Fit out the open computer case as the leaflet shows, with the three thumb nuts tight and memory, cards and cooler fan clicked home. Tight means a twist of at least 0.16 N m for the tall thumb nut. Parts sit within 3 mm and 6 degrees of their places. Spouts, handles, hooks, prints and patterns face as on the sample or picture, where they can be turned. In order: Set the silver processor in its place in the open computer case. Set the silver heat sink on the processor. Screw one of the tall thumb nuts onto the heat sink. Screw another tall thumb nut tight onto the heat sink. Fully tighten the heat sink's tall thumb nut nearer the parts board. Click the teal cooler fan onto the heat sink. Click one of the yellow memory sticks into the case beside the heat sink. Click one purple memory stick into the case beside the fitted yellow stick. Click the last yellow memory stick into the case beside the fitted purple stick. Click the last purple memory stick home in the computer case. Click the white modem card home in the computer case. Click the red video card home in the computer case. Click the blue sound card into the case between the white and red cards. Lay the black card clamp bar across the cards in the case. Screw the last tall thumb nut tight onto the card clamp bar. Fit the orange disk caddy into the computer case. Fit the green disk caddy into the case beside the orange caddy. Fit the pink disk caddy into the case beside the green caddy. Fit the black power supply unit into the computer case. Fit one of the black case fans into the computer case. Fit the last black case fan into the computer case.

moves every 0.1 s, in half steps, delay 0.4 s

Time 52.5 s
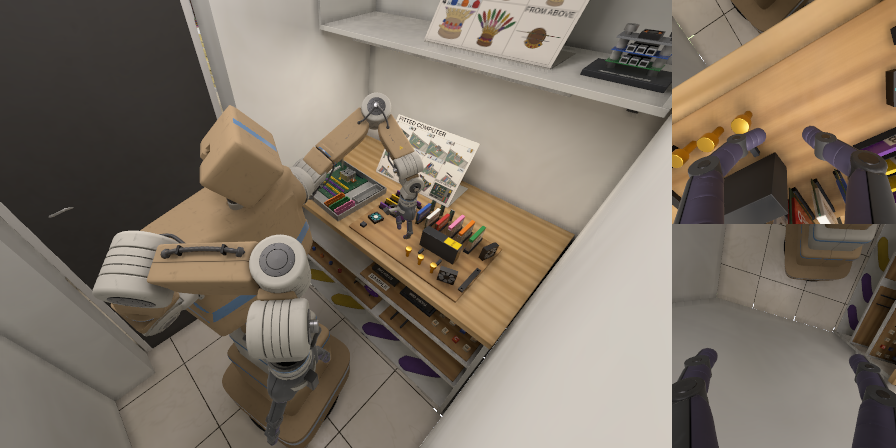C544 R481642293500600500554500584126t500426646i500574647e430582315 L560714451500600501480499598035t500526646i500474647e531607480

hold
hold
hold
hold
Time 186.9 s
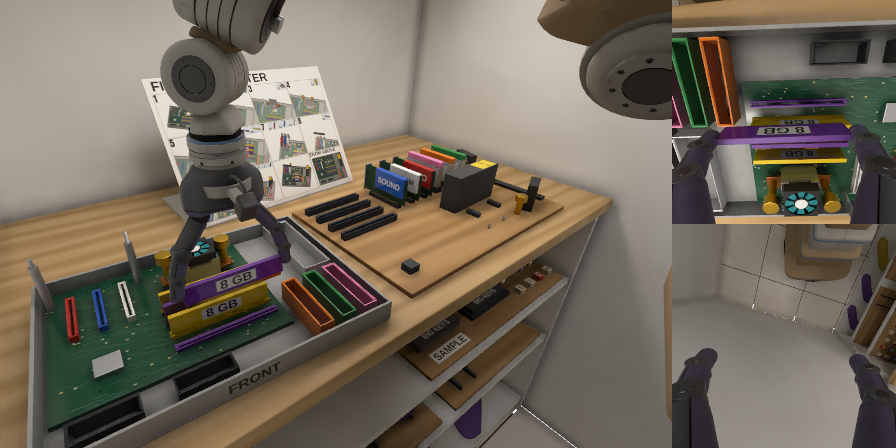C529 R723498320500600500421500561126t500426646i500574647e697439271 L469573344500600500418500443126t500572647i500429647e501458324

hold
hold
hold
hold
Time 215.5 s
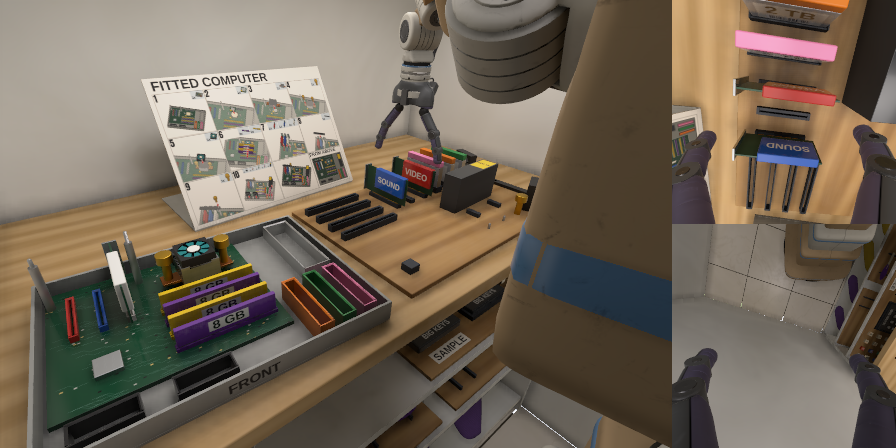C529 R699498336500600500420500560126t500426646i500574647e674438286 L545564455500600499568500427126t500576645i500424646e535467403

L499496498
hold
hold
hold
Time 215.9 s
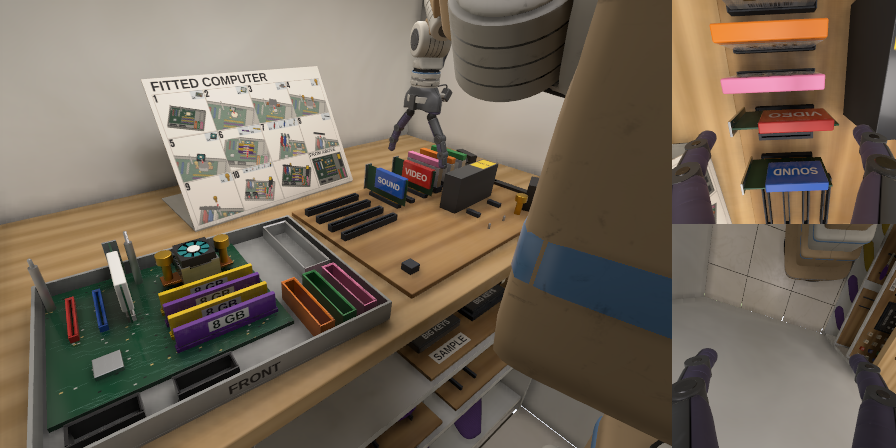C529 R699498336500600500420500560126t500426646i500574647e675438285 L548567458500600499562499422126t500576645i500424646e536469404

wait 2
L503506497502500500500
L503516495
L501520494
L501518496
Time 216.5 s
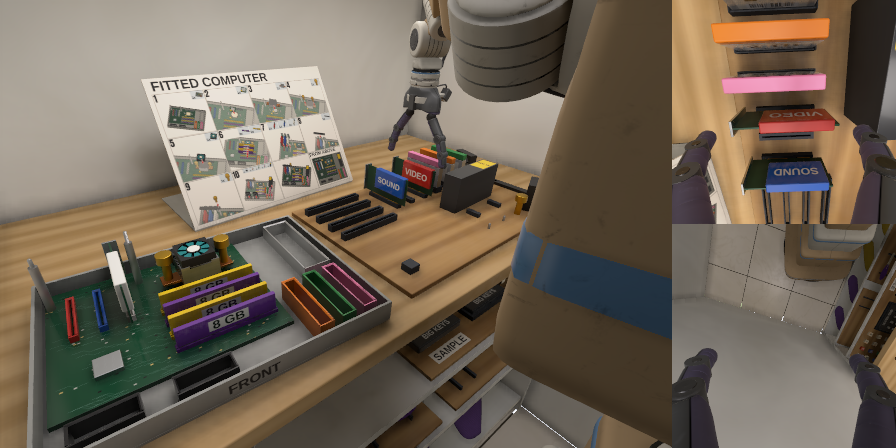C529 R699498336500600500420500560126t500426646i500574647e675438286 L548567458500600499562499422126t500576645i500424646e536469404

L500518498
L500516498
L501508496
hold
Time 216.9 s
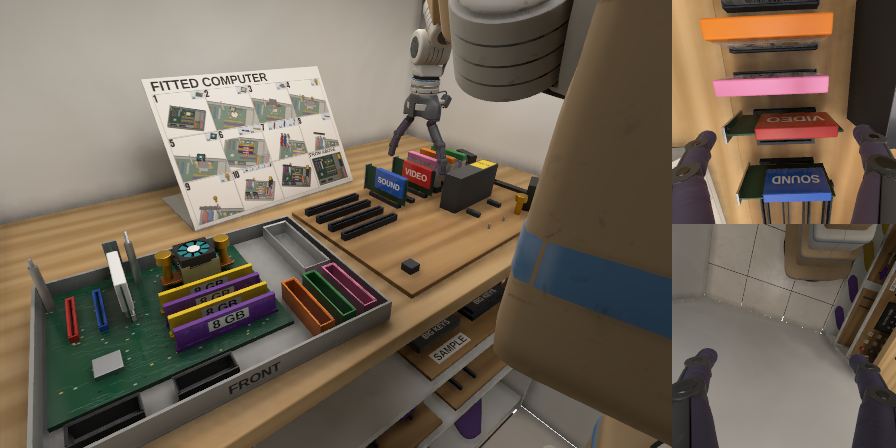C529 R699498336500600500420500560126t500426646i500574647e675438286 L548571458500600500562500422126t500576645i500424646e537471405

hold
hold
Lt500492501i500505501
hold
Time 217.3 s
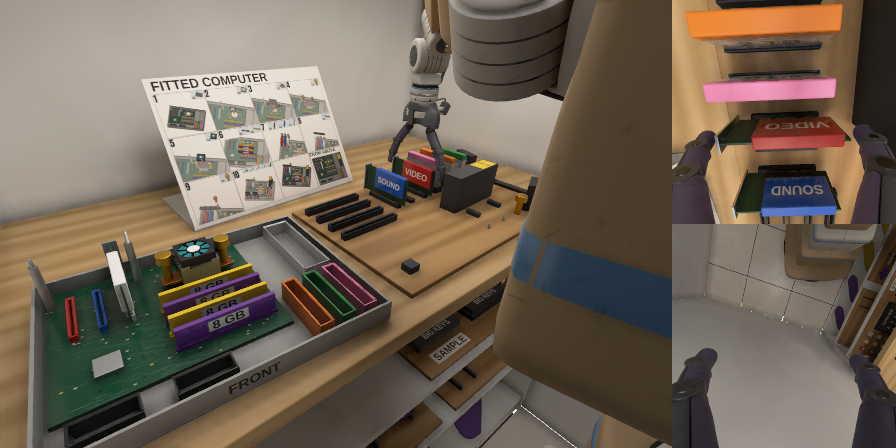C529 R699498336500600500420500560126t500426646i500574647e675438286 L549574458500600500562500422126t500576645i500424646e537473406

Li500505501
Lt500496500i500505500
Lt500497500
Lt500499501i500504501
Lt500491503i500515504
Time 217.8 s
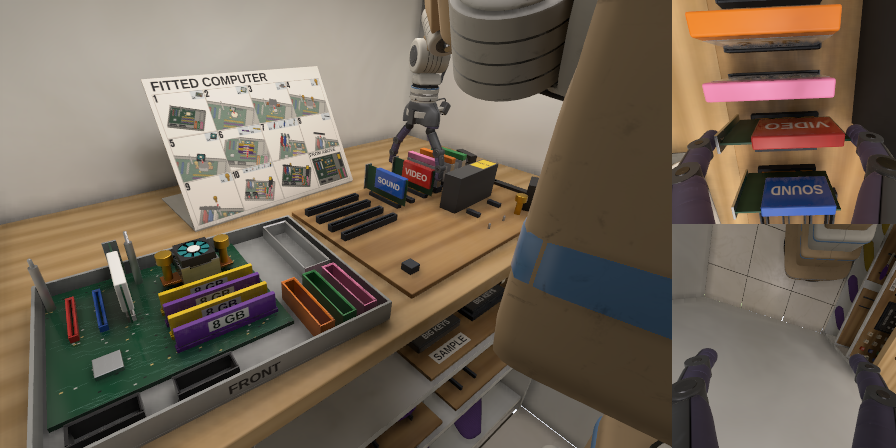C529 R699498336500600500420500560126t500426646i500574647e675438286 L548574458500600500562500422121t500568646i500431647e537473406

Lt500483504i500527505
L499488498t500481504i500530505
L500472498t500479503i500531504
L501456496
L501444496
L501452496
hold
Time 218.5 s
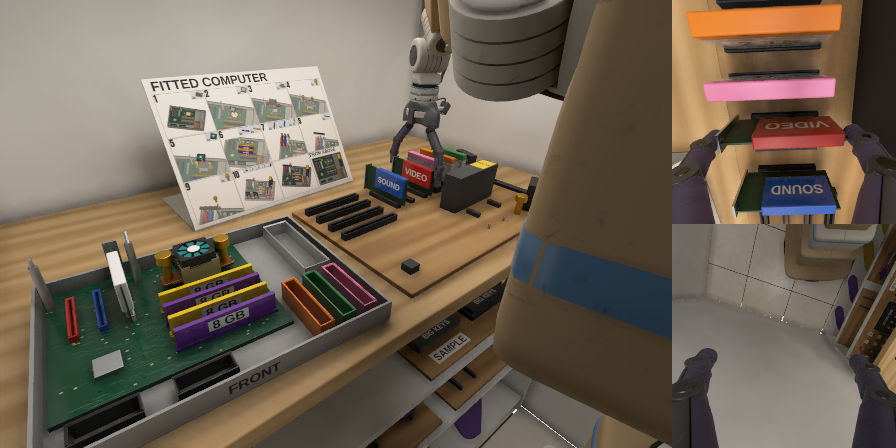C529 R699498336500600500420500560126t500426646i500574647e675438286 L548573458500600500562500422118t500567647i500433647e537472405

hold
hold
hold
L499494496 B496499500
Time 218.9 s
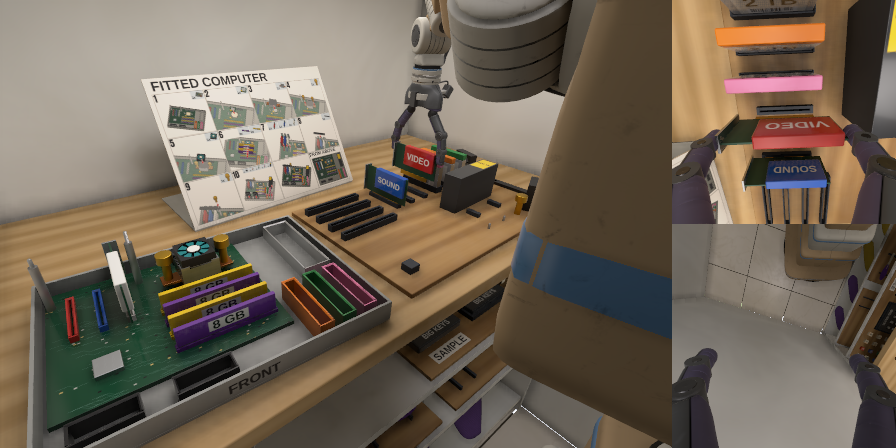C529 R699498335500600500420500560126t500426646i500574647e675438286 L549564458500600500562500422117t500567647i500433647e537467403

B485495500
B472490500
B467488500
B472491500
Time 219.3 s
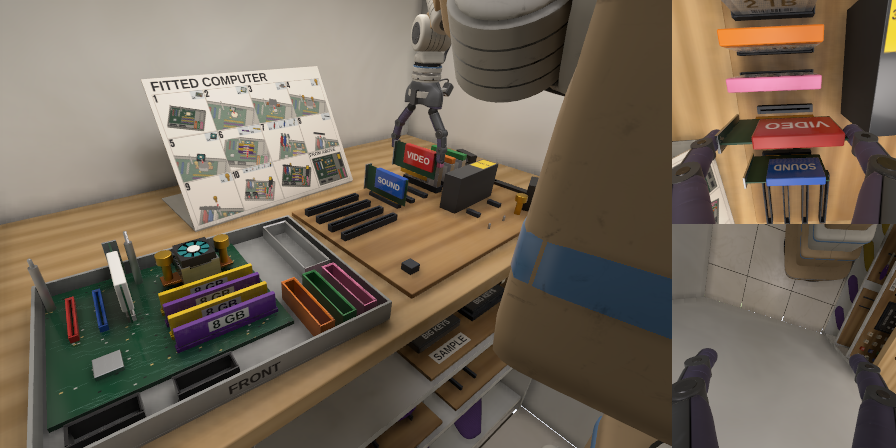C529 R699498336500600500420500560126t500426646i500574647e674438285 L548564458500600500562500422117t500567647i500433647e536467402

B485496500
hold
hold
hold
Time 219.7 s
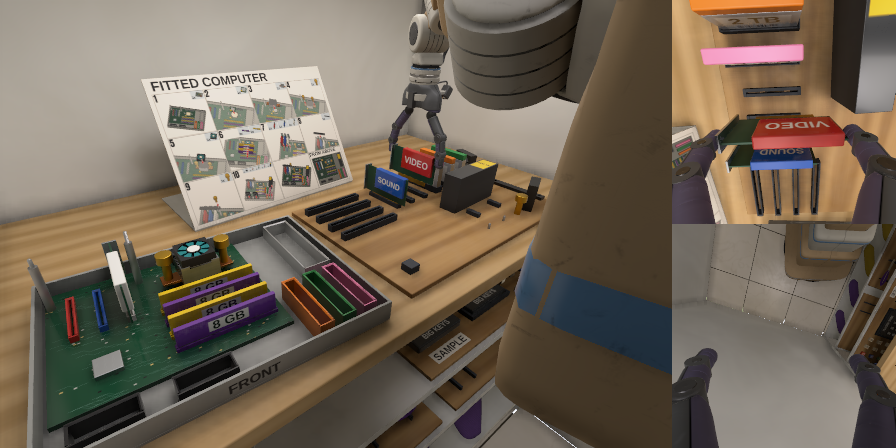C529 R695497322500600500420500560126t500426646i500574647e671438272 L544563445500600501562500422117t500567647i500433647e532466390

hold
hold
hold
hold
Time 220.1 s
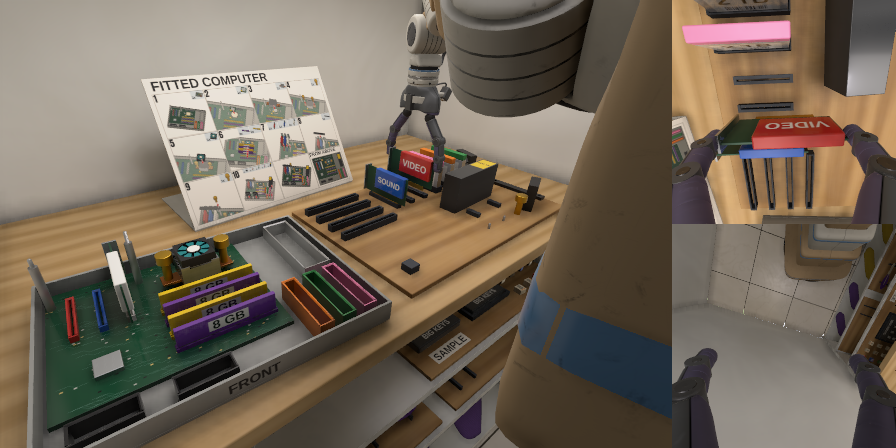C529 R695498323500600499420500560126t500426646i500574647e670438272 L544565445500600500562500422117t500567647i500433647e532467389

hold
hold
L489462487500486500500
L476434478500468500500
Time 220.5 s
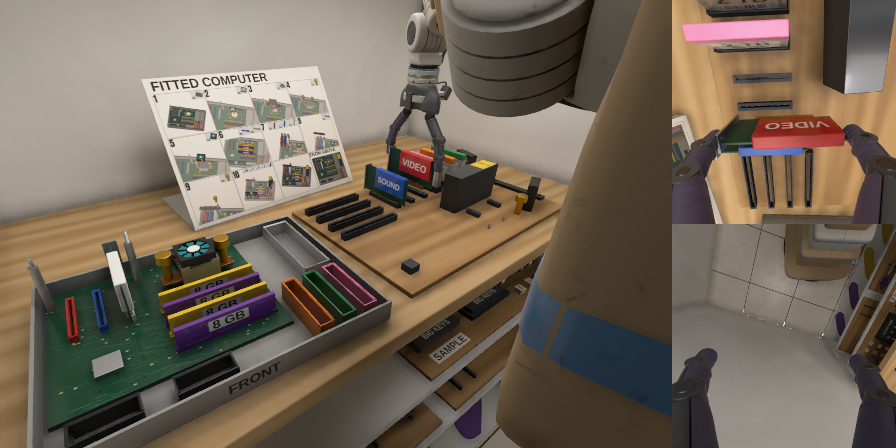C529 R694498322500600500420500560126t500426646i500574647e670438272 L544564444500600500562500422117t500567647i500433647e532467389

L465442467500450500500
L454466460500434500500e441484482
L447480456500426500500e429496485
L445486456498426501500
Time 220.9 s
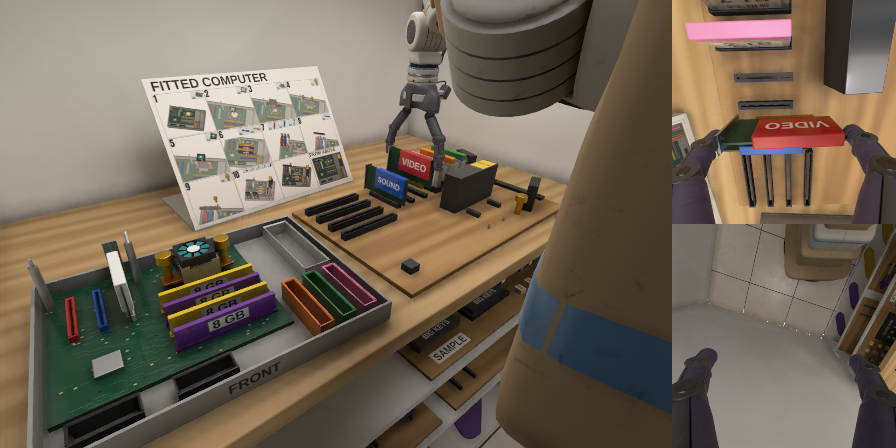C529 R695498322500600500420500560126t500426646i500574647e670438272 L542559443500600500568500427117t500567647i500433647e529462386

L444486452498422501500
L446488452500422500500
L446488452500422500500
L445490454498424501500
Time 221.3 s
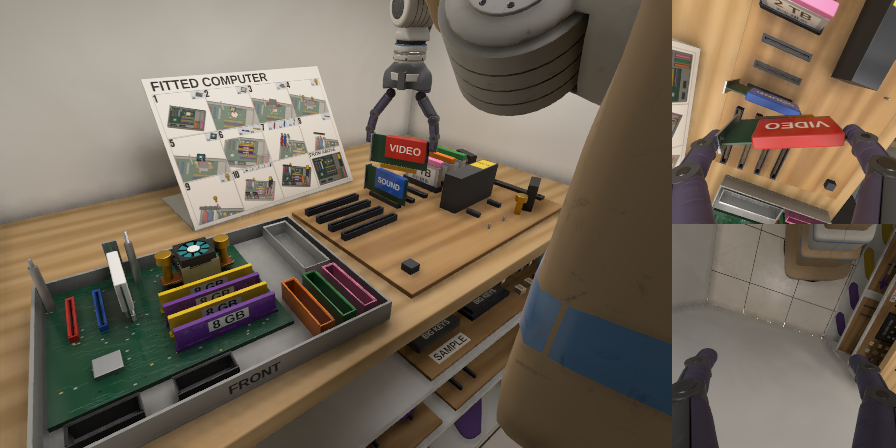C529 R694498322500600500420500560126t500426646i500574647e670438272 L532552435500600501595500468117t500567647i500433647e514458381

L445492456498424501500
L445492456500424502500
L445492454500422502500
L446492452500424502500
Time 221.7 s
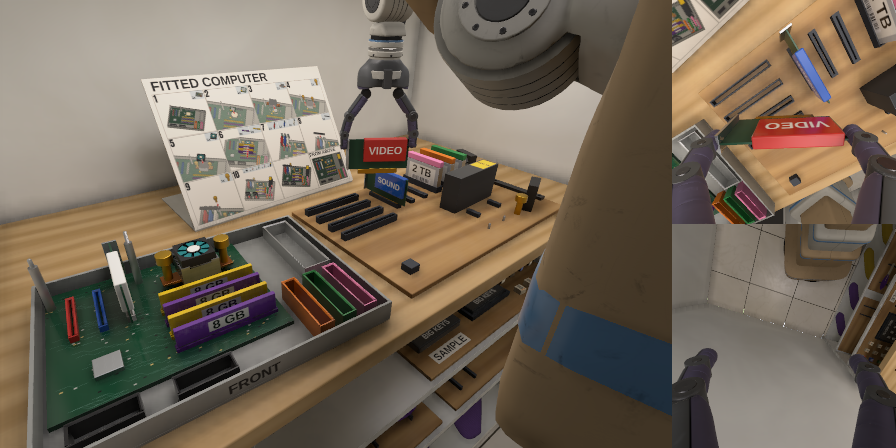C529 R694498322500600500420500560126t500426646i500574647e670438272 L520550425501600501597499526117t500567647i500433647e499459374

L445494454500424500500e458508461
L445494454498422500500e467500459
L445494454498424501500e475492457
L445496454500424502500e482486457
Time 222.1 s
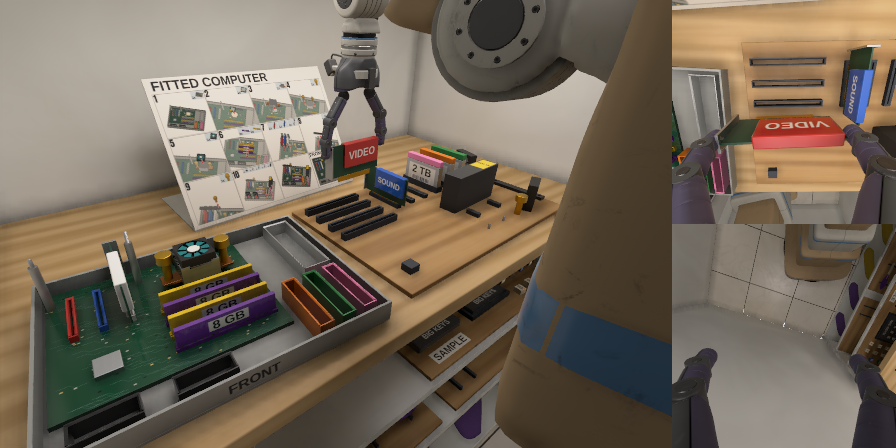C529 R694498322500600500420500560126t500426646i500574647e670438272 L508550416500600500567500574117t500567647i500433647e486462366

L447496455500426502500e482492457
L447494455500424500500e479500458
L445496454500422500500
L445496456500424500500
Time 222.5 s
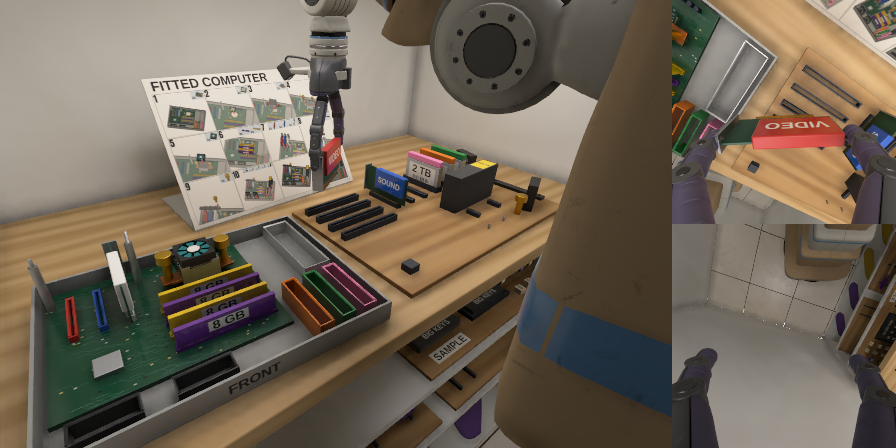C529 R694498322500600500420500560126t500426646i500574647e670438272 L496549406500600500515500599117t500567647i500433647e479461355

L445496454498426501500
L447494455498426501500
L445494454500422500500
L445496454500422500500
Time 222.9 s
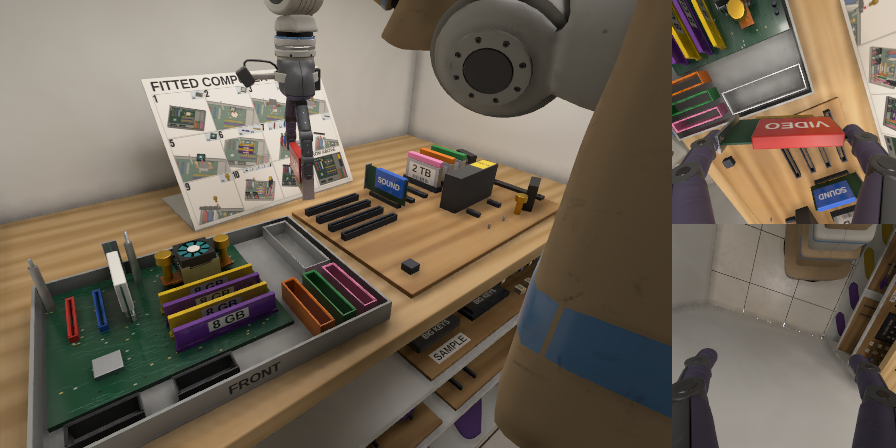C529 R694498322500600500420500560126t500426646i500574647e670438272 L484549397500600500458500591117t500567647i500433647e474462344

L445496454500424502500
L447496456500424502500
L447496456500424500500
L447496455500426500500e501496471
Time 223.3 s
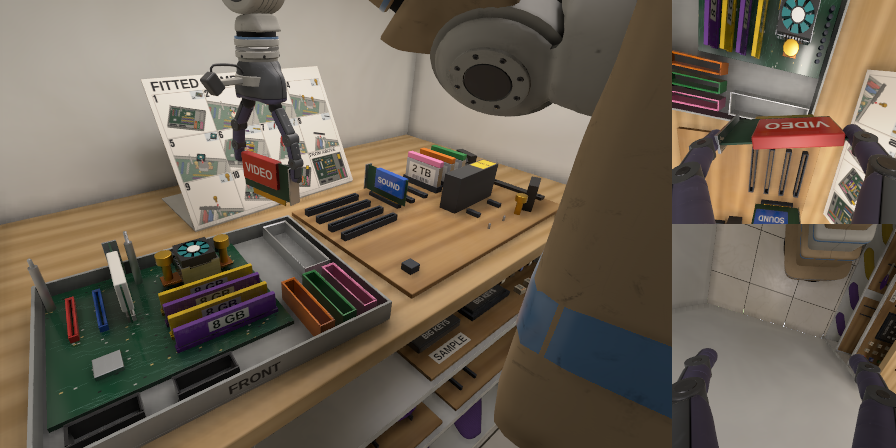C529 R694498322500600500420500560126t500426646i500574647e670438272 L472549388501600500415501553117t500567647i500433647e471463334

L445494454500426502500e504492474
L445494454500424502500
L445496454500422500500
L445496454500422500500e498502481
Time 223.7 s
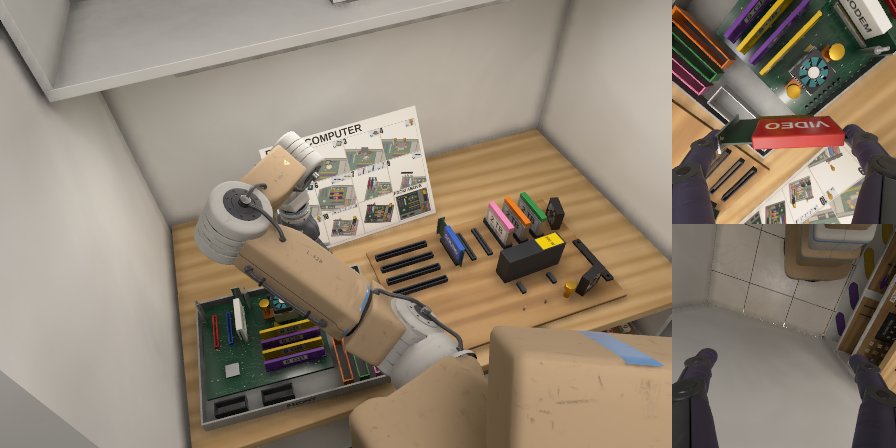C547 R661656280500600500447500585126t500426646i500574647e620597243 L463708418501600500406501534117t500567647i500433647e453622366

L434496479500426502500e498496488
L432496477500424502500e495502491
L432496477500424500500e491512493
L434496477500424500500e498504498
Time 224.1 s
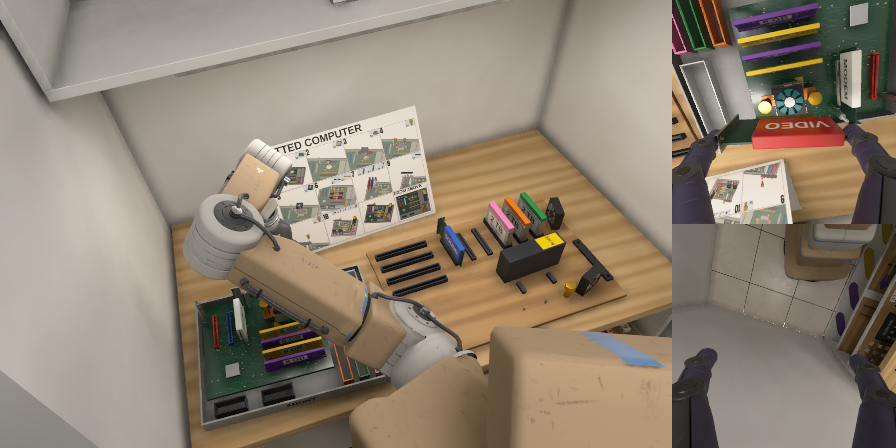C547 R661656280500600500447500585126t500426646i500574647e620597243 L448707413501600500403501476117t500567647i500433647e451622361

L434496477500424502500e500502502
L432496477500424502500
L434508479500426500500t500481502i500531503e493518511
L436526478500428500500e490526516
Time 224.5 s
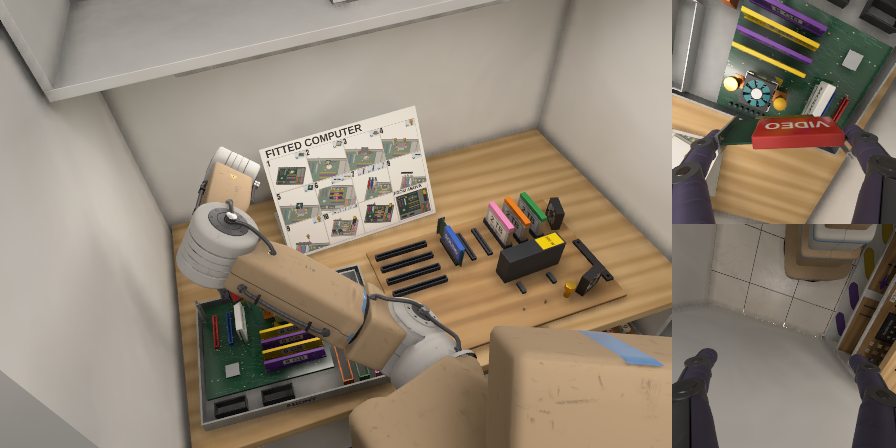C547 R661656280500600500447500585126t500426646i500574647e620597243 L434707409501600500431501427117t500567647i500433647e450623359

L441558480500432502500
L447586483500440502500
L464576487500460502500
L479552491500476502500
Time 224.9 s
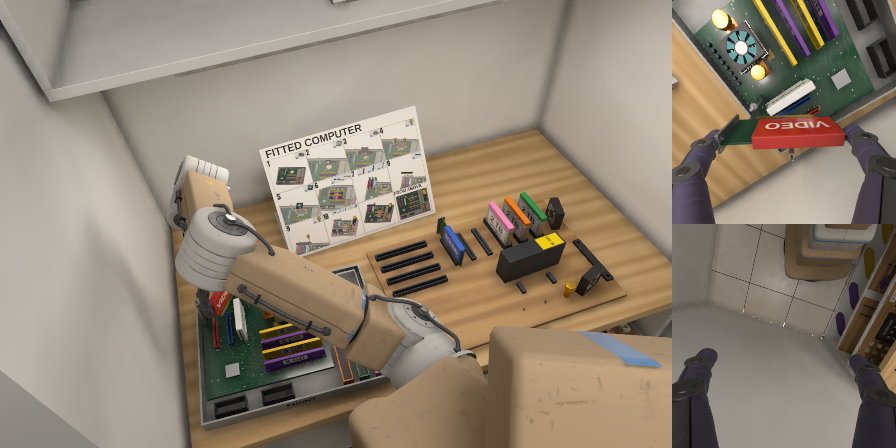C547 R661656280500600500447500585126t500426646i500574647e621597243 L419709405501600500482500402117t500567646i500433647e448627361

L493524495500490502500
hold
hold
L500496498
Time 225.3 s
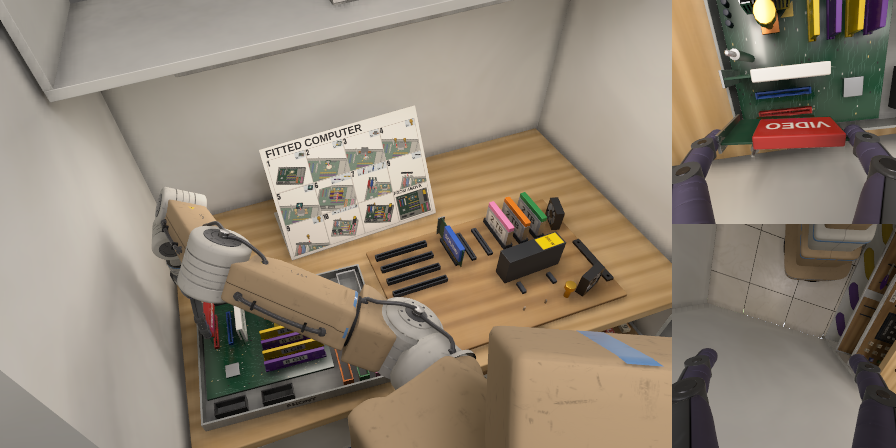C547 R661656280500600500447500585126t500426646i500574647e621597243 L409725402501600500520500402117t500567646i500434647e444639362

hold
L500498498t500474503i500537502
L500504498500498498500t500460501i500559496
L500512500499498496500t500454500i500566493
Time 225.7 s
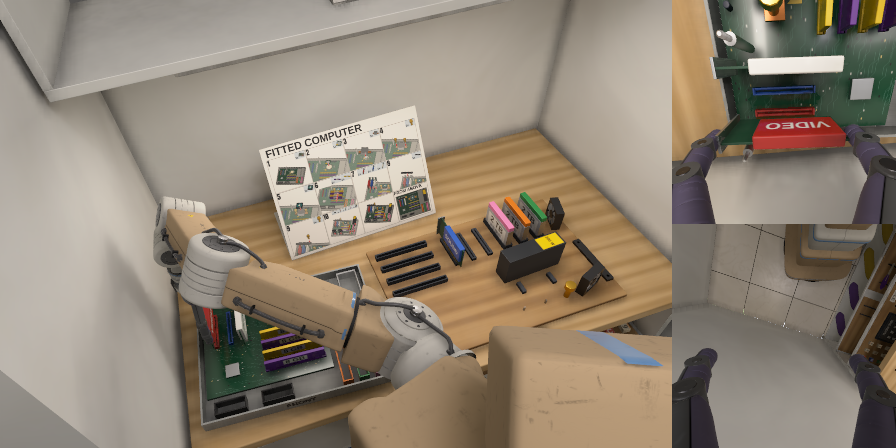C547 R661656280500600500447500585126t500426646i500574647e621597243 L409727402500600500523500403117t500567646i500434647e444640362

L500514500t500453499i500568491
L500514498500500498500
L499512496
L500514500
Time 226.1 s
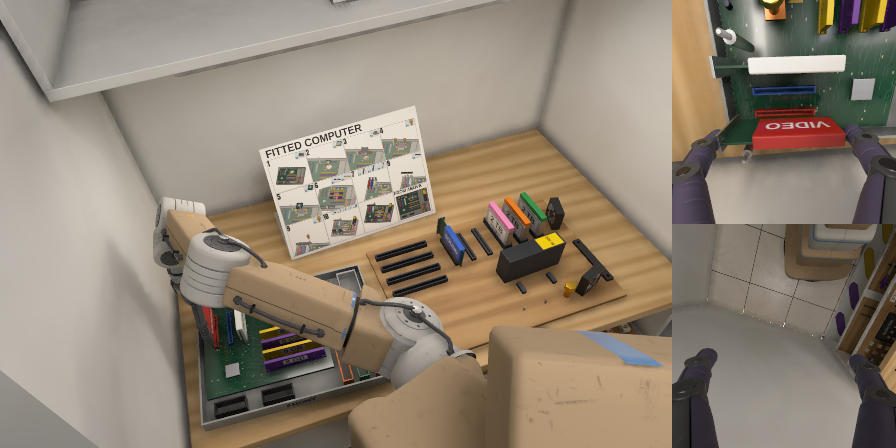C547 R661656280500600500447500585126t500426646i500574647e621597243 L409729402501600500524500403116t500566646i500434647e444642364

L500518500
L498522500
L498524500
L500528500
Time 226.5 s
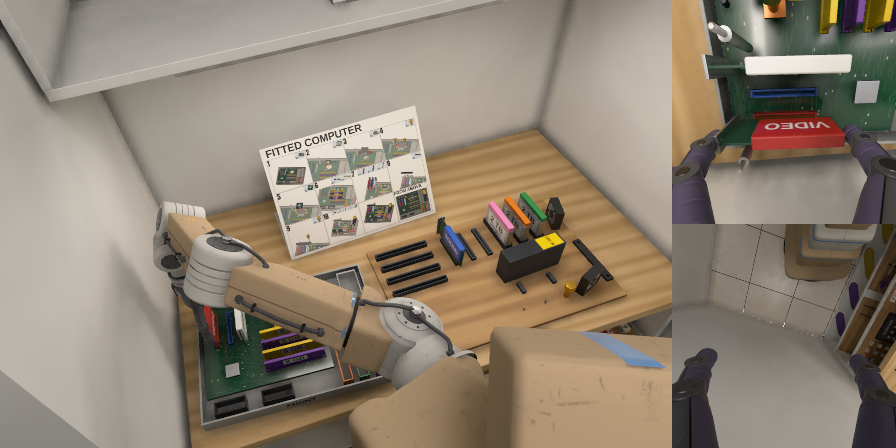C547 R661656280500600500447500585126t500426646i500574647e621597243 L409731402502600500524499403116t500566646i500433647e444643365

hold
hold
hold
L498512502
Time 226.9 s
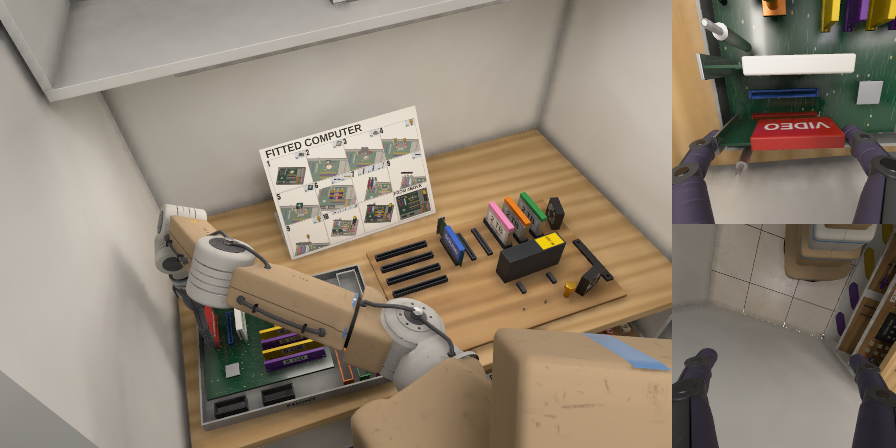C547 R661656279500600500447500585126t500426646i500574647e620597243 L409733402502600500524500403116t500566646i500433647e444645365

L498504502
L500498502
L500494502
L500492502
hold
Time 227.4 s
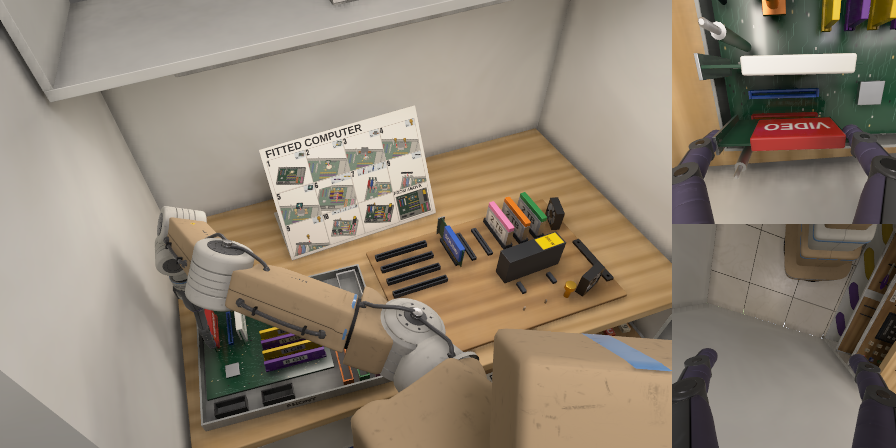C547 R661657279500600500447500585126t500426646i500574647e620597243 L409732402502600500524500403116t500566646i500433647e444645365

hold
L500494500t500465502i500553499
Lt500488502i500518503
Lt500501500i500499500
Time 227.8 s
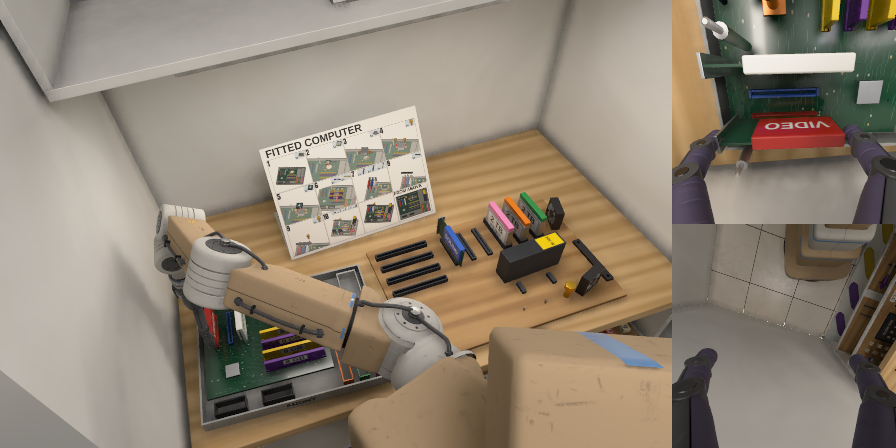C547 R661656280500600500447500585126t500426646i500574647e620597243 L408732402502600500524499403116t500566646i500434647e444644365

Lt500503500i500497500
Lt500504500i500495500
Lt500507500i500492499
Li500497500
Lt500502500
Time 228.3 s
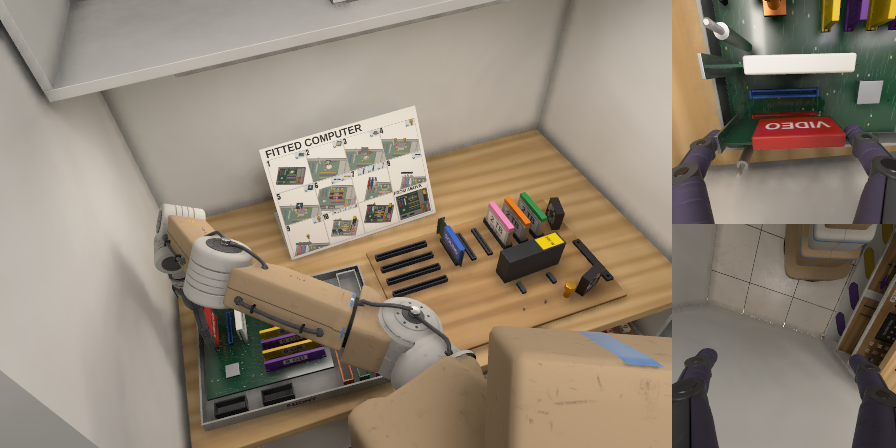C547 R661656280500600500447500585126t500426646i500574647e621597243 L408732402502600500524499403120t500569645i500432647e444644365

L500496498t500498501
L500482498
L501470496500500502500
L501464496501500504500
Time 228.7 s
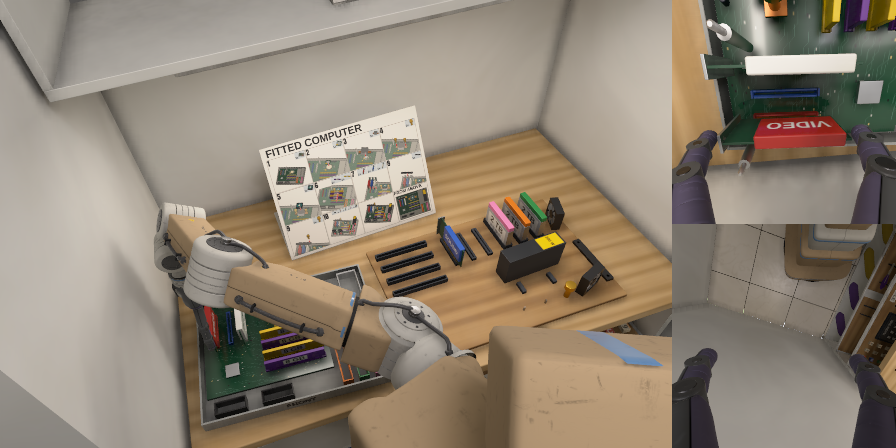C547 R661656280500600500447500585126t500426646i500574647e621597243 L409732402502600500524499403126t500576645i500426646e444644365

L501466496
L500478498500500502500
L500490498
hold
